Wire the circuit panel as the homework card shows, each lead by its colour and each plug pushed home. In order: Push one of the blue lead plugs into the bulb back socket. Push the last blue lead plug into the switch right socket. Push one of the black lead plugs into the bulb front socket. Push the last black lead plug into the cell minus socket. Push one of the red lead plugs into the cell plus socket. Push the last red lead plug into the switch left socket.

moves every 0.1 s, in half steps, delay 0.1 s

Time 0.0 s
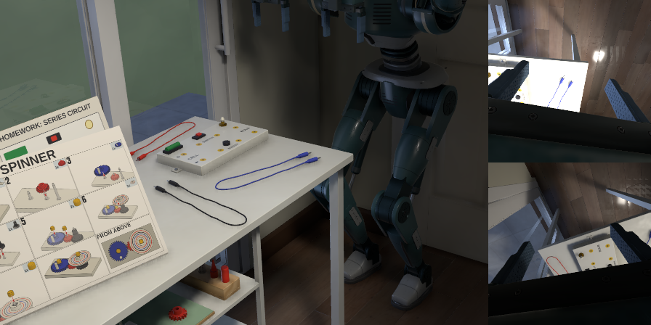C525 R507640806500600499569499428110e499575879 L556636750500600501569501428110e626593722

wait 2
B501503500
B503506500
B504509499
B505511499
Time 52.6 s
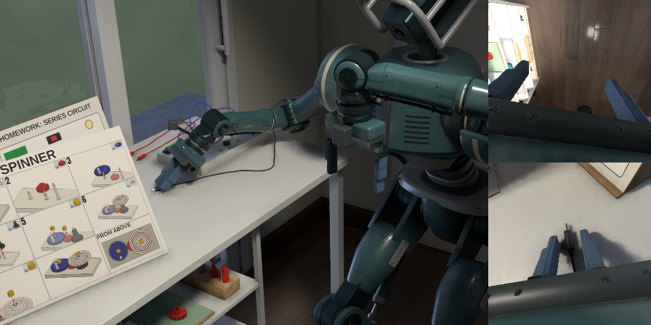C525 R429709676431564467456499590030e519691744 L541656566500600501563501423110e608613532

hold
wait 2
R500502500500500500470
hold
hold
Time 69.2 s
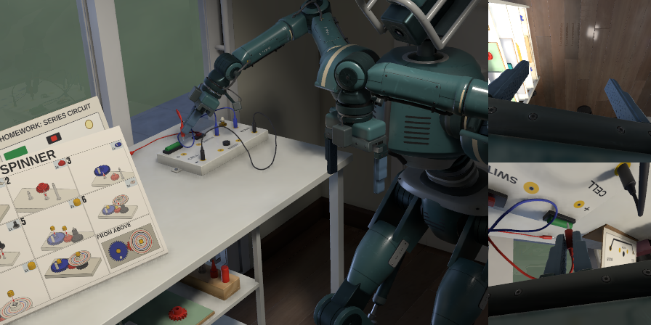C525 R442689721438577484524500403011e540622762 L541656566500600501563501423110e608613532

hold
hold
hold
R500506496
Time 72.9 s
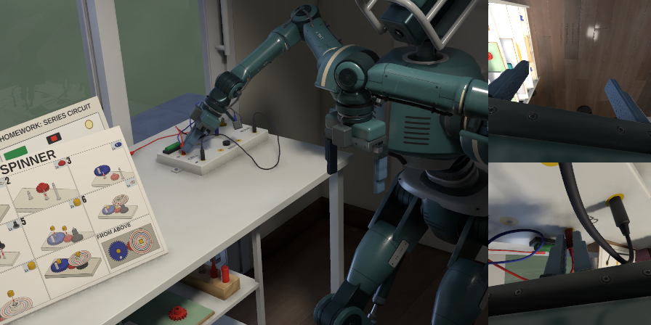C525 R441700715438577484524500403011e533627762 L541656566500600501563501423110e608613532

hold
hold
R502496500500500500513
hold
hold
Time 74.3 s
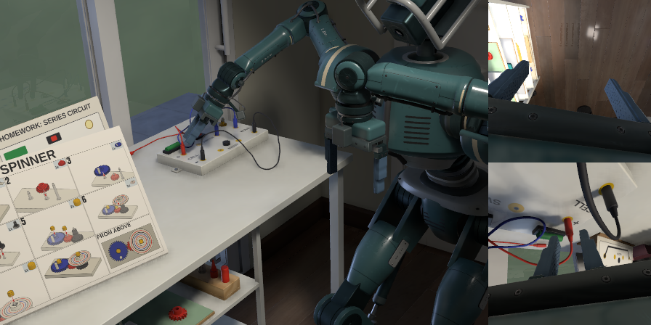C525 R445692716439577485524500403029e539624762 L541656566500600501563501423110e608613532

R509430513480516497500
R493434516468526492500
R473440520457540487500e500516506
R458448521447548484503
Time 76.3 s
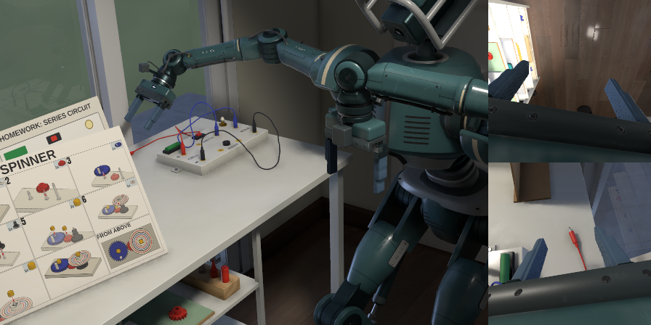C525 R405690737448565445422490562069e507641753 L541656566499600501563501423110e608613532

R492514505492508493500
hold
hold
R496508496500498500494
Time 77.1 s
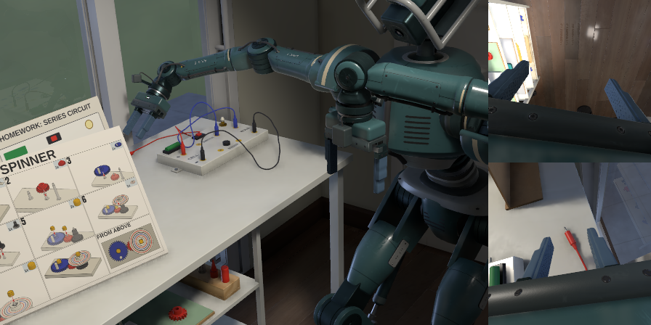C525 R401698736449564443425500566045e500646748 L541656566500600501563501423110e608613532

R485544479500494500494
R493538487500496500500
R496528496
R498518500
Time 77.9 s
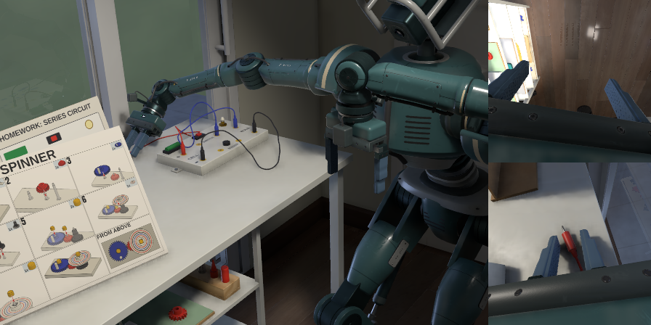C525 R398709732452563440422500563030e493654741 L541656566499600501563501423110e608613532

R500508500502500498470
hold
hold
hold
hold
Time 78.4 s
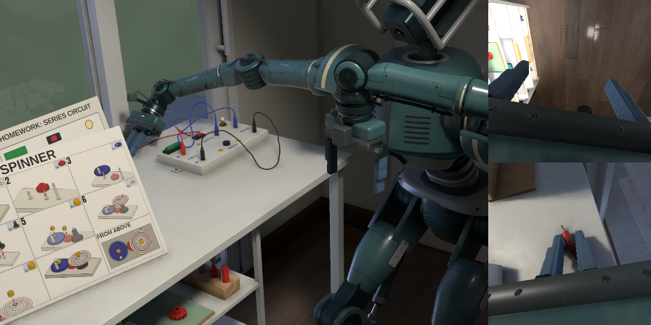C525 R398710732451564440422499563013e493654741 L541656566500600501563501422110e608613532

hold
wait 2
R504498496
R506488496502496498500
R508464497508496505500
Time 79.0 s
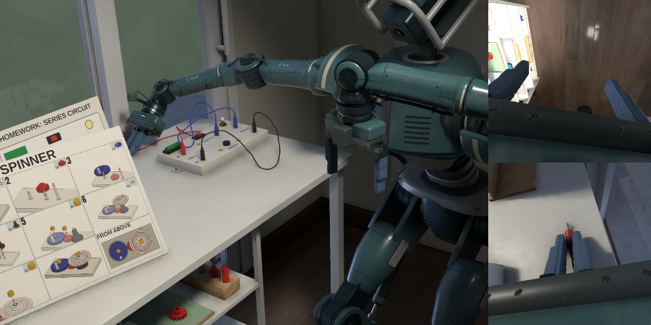C525 R398709732452564440422500563011e493653741 L541656566500600501563501423110e608613532

R514442497517492509500
R528424496531484514500
R538414495545478521500
R549408493556470526500e577452549
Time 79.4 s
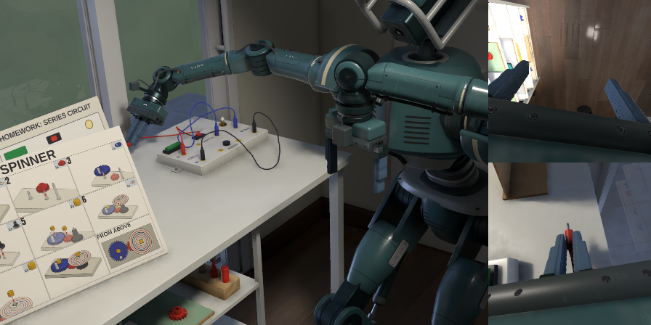C525 R402699731452569446418487556011e502645749 L541656566500600501563501423110e608613532

R555408492566462527500e566456537
R559418492575456523500e560456526
R565428492581454520500e553452518
R567442493585450516500e547452511
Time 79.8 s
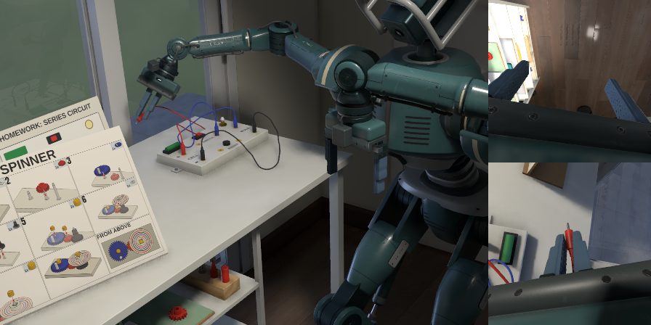C525 R413679730448580469414451517011e517635758 L541656566500600501563501423110e608613532

R569458491588446510500
R571476491590444504500
R571492493590446498500
R569514493581452494500
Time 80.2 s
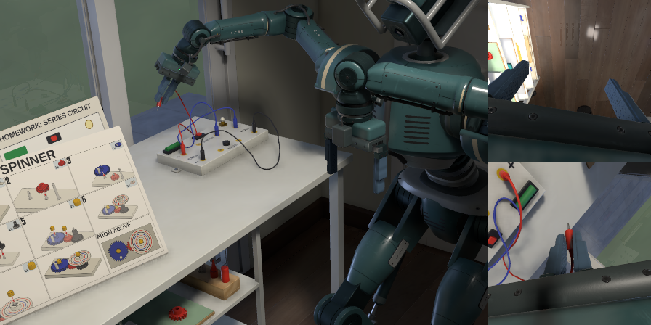C525 R428669729446584503426454451011e527624759 L541656566500600501563501423110e608613532

R563532490569460489500
R555552492551472489500
R547564493531482492500e496492494
R536568494514492495500e494504500
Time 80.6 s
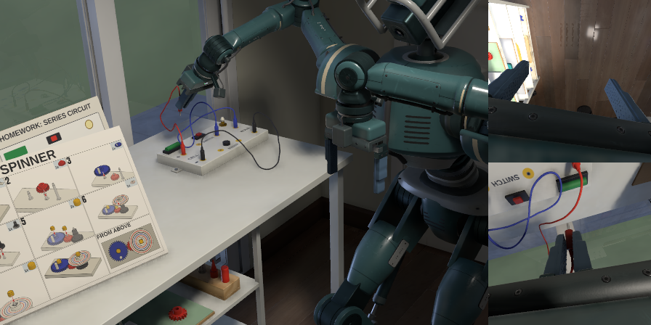C525 R442675727445578530445493416011e530615757 L541656566500600501563501423110e608613532

R526562494
R518548495
R512530497
R506514498
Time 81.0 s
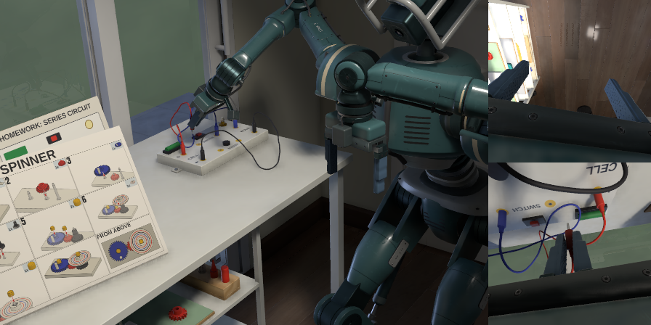C525 R448688726446577533449500414011e528616757 L541656566500600501563501422110e608613532

hold
R500502500
hold
hold
R502504504
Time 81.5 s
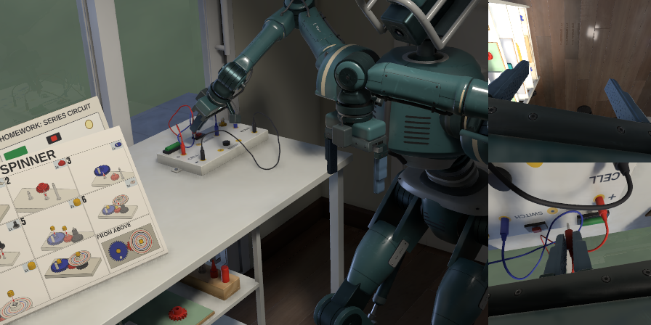C525 R449689726446577533448500414011e528616757 L541656566500600501563501423110e608613532

R503510510
R507520517
R509524521
R507520519
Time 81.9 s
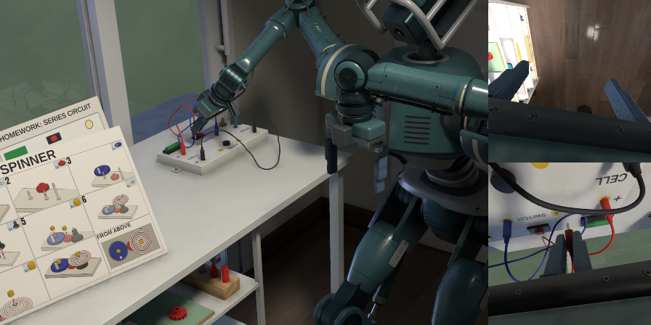C525 R450692728446577533448500414011e529616757 L541656566500600501563501423110e608613532

R505514514
hold
R500502502
hold
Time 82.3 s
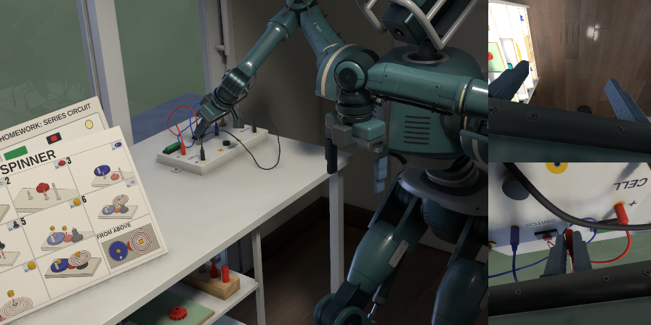C525 R451695731446577533448500414011e530615757 L541656566500600501563501423110e608613532

hold
R500502500
R500506500
R502510498
R502514498
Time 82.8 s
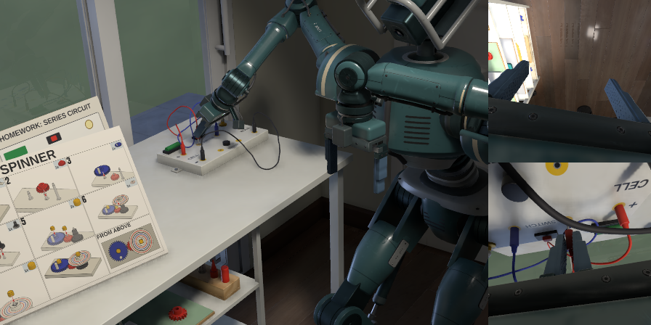C525 R451696731446577533448500414011e529616757 L541656566500600501563501423110e608613532

R500514500
R500510500
R500506500
hold
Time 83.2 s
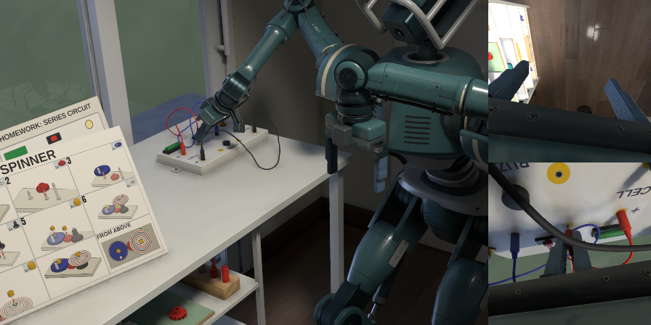C525 R451698731445577533448500414011e528616757 L541656566499600501563501423110e608613532

hold
R500512500
R500522500498500498500
R498526500
R498526500498500496500
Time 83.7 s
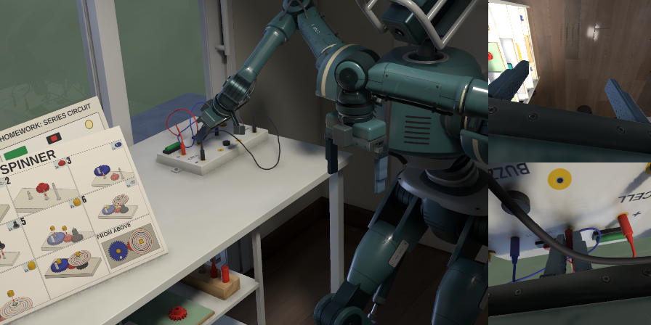C525 R451700731445577533448500414011e527617757 L541656566499600501563501423110e608613532

R500520500
R500522502
hold
R500520502
R500510500498500496500
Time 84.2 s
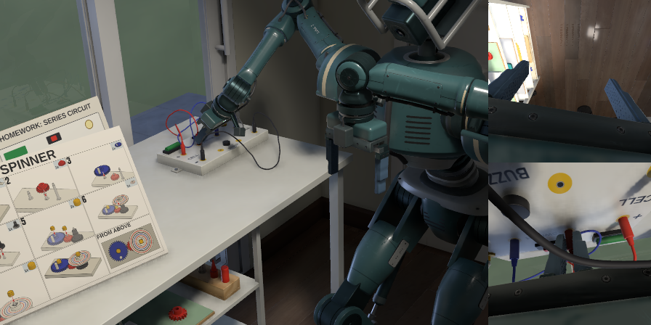C525 R451701731445577533448500414011e526618757 L541656566499600501563501423110e608613532

R500500500498500498500
R500496500
R500496500500500500500
hold
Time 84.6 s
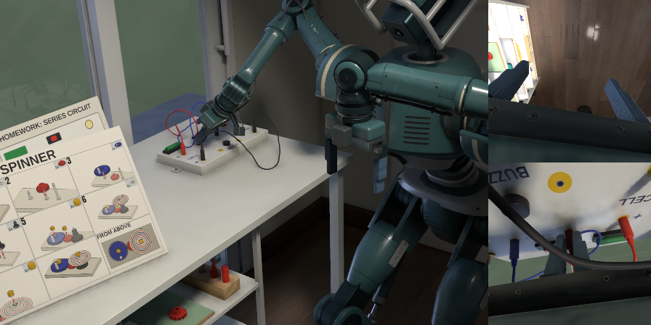C525 R451701731446578532449500414011e527617757 L541656566500600501563501423110e608613532

hold
R500496500500500500513
hold
hold
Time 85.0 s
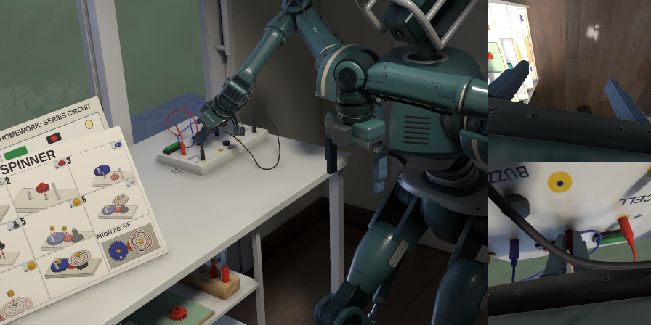C525 R451700731446578533449500414012e527617757 L541656566500600501563501423110e608613532

hold
hold
hold
R506492498
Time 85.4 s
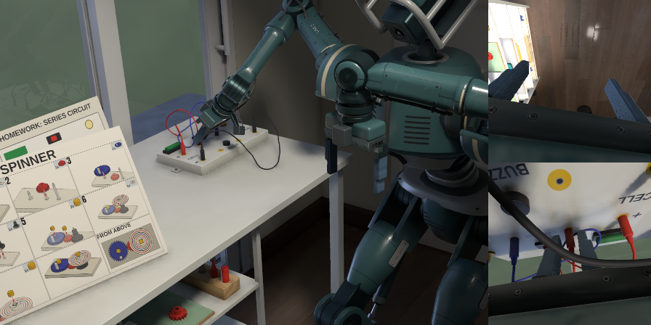C525 R451700731446577533448500414024e527617757 L541656566500600501563501422110e608613532

R513482493500500500504
R519466487
R525452484500500500510e532484502
R527434484e544480501
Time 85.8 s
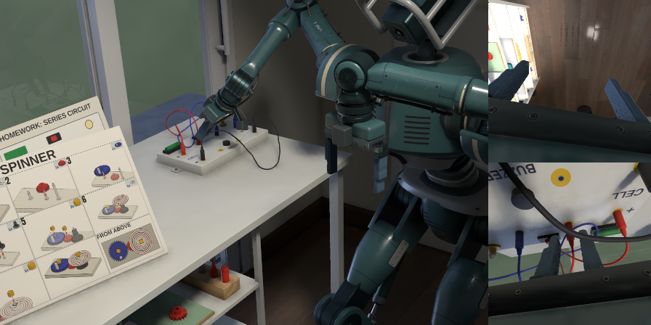C525 R454694729446577533448500414032e530615757 L541656566500600501563501423110e608613532

R525422486500500500516e548476499
R519412489
R511406493500500500520
R504412496e532506506
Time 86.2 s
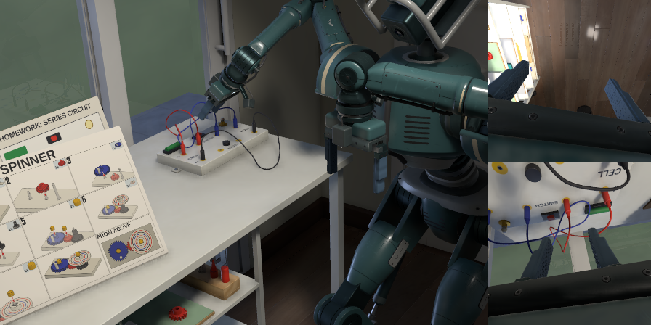C525 R459677726446577533448500414056e540610757 L541656566500600501563501423110e608613532

R502424498500500500509e519522513
R500446500e507518511
R500466502e500512506
R498484500e498508504
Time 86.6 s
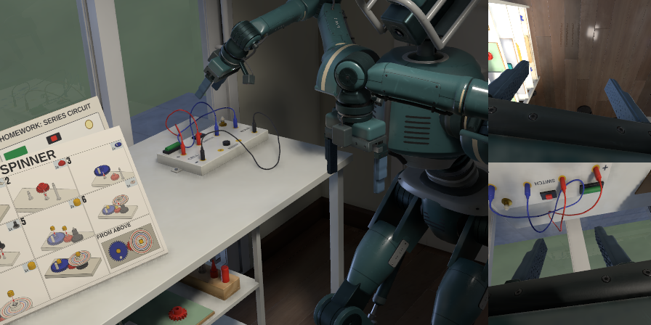C525 R459662726446577532448500414070e545612758 L541656566500600501563501422110e608613532

R498496500
R500500500
hold
hold
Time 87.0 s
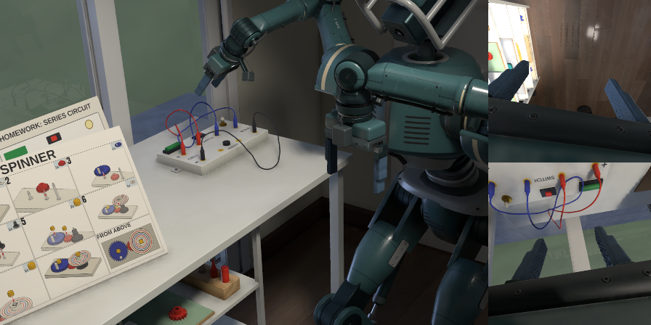C525 R459660726446577532448500414070e545613759 L541656566500600501563501423110e608613532

hold
hold
hold
hold
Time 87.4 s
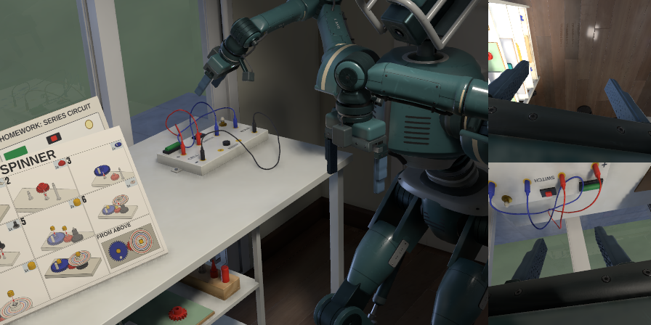C525 R459661726446577533448500414070e545613759 L541656566500600501563501423110e608613532

hold
hold
hold
hold
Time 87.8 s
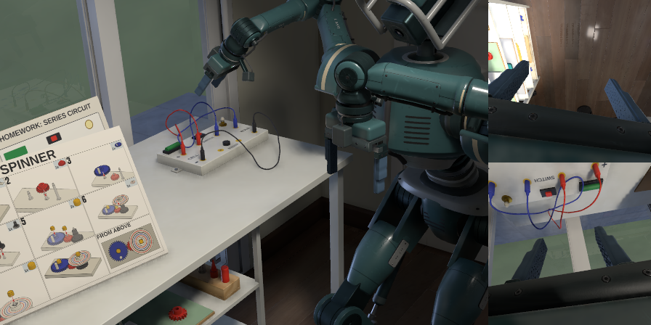C525 R459661726446577533448500414070e545613759 L541656566500600501563501423110e608613532

done
